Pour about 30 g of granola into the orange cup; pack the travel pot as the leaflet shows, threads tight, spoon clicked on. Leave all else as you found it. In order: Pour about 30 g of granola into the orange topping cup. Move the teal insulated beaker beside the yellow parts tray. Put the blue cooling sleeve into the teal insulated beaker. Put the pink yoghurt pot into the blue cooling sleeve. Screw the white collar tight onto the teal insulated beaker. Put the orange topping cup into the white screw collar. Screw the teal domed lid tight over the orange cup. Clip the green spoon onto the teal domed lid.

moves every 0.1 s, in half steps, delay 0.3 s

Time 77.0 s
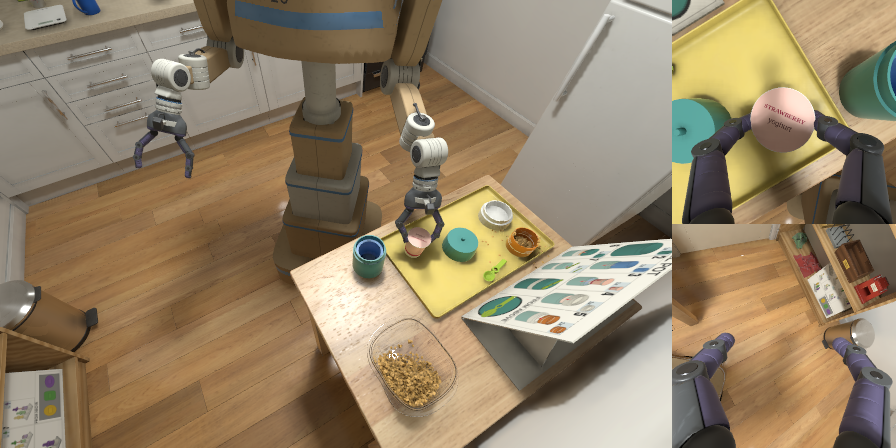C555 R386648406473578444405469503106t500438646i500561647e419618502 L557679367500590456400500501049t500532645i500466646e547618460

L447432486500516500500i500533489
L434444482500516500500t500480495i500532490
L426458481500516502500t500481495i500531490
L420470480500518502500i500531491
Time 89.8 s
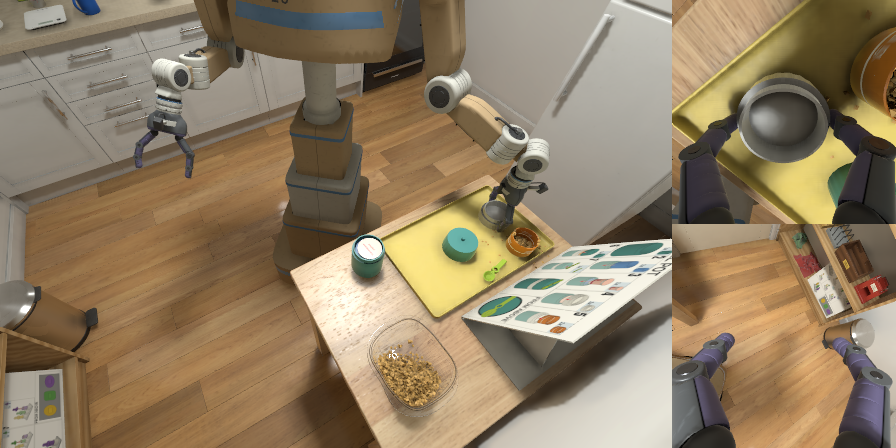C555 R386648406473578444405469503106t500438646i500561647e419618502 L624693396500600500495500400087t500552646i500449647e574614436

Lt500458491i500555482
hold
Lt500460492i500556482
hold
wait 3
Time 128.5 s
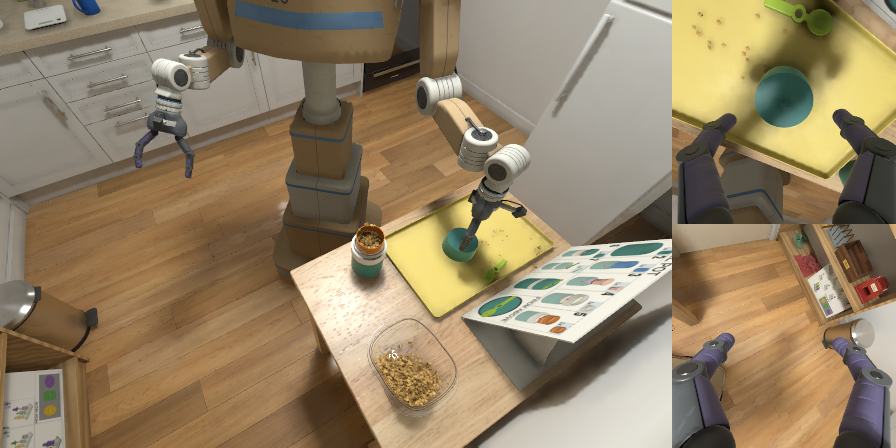C555 R386648406473578444405469503106t500438646i500561647e419618502 L591674370500600500451500413104t500561646i500440647e567614432

L498496502
L496496503
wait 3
L500522502
L500546502
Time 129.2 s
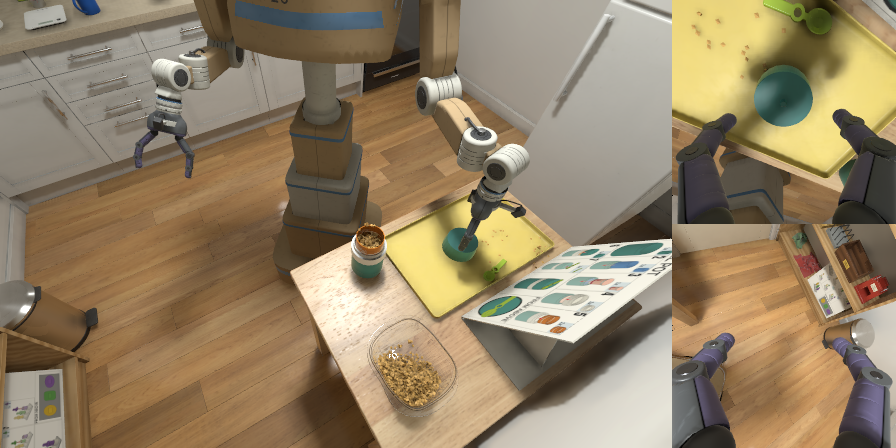C555 R386648406473578444405469503106t500438646i500561647e419618502 L590674370500600500451500413104t500561646i500440647e567614433

L498550502
L500540502
L501532504
L500528502
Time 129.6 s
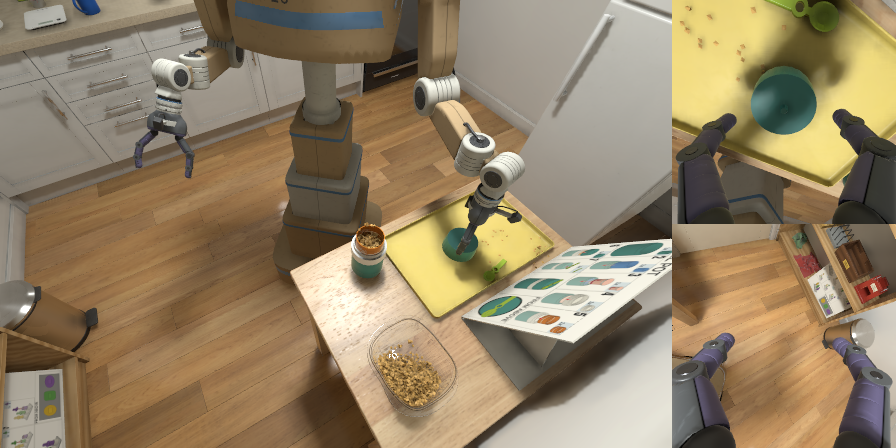C555 R386648406473578444405469503106t500438646i500561647e419618502 L591680370500600500451500413104t500561646i500440647e566614431

L498526502
L498524502
L500514502
hold
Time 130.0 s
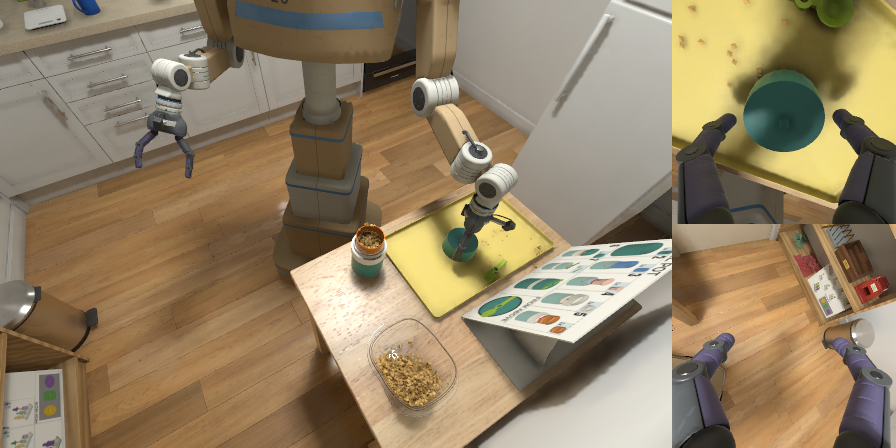C555 R386648406473578444405469503106t500438646i500561647e419618502 L591687370500600500451500413104t500561646i500440647e564613429

hold
Lt500492500i500506500
Lt500486500i500512500
Li500512500
Li500512500
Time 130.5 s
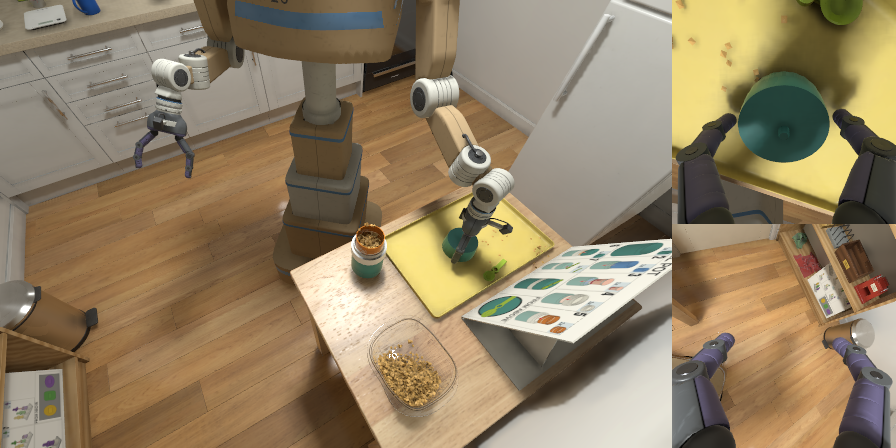C555 R386648406473578444405469503106t500438646i500561647e419618502 L591691370500600500451500413104t500561646i500440647e564612428

Lt500501501i500509501
Lt500486500i500531497
Lt500470497i500550489
Lt500463494i500553485
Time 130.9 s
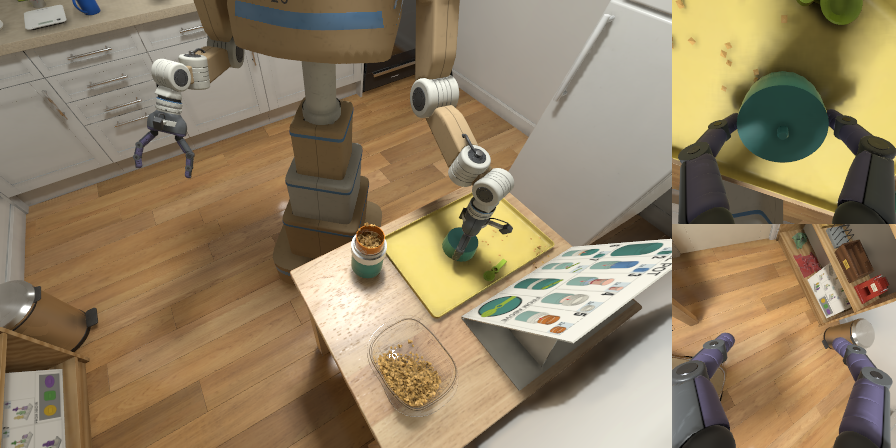C555 R386648406473578444405469503106t500438646i500561647e419618502 L591691370500600500451500413085t500550646i500448646e564613428

Lt500460492i500555481
Lt500458491
Li500555481
hold
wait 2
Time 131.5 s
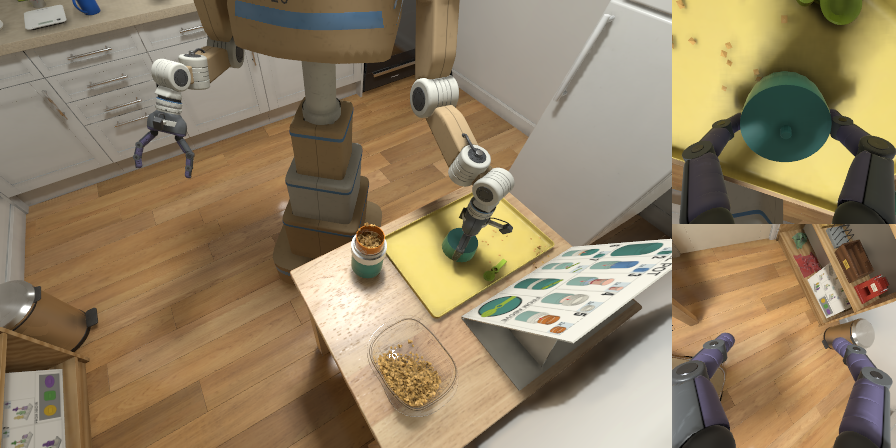C555 R386648406473578444405469503106t500438646i500561647e419618502 L591691370500600500451500413081t500550646i500452647e563613428

L501476492500504500500
L499450478500510500500
L493428469500516500500
L484416464500518500500
L470416464500520502500
L454418465500520502500
